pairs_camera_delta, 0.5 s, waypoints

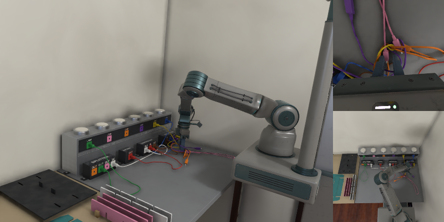R 86 209 1570, -9 97 22, 13 23 -97, 19. Camera 573, 8 -97 -22

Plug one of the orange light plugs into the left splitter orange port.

position x=-1 y=+0 z=+6 rotation rx=+0.0 ry=+0.0 rz=+0.1 grip=+3
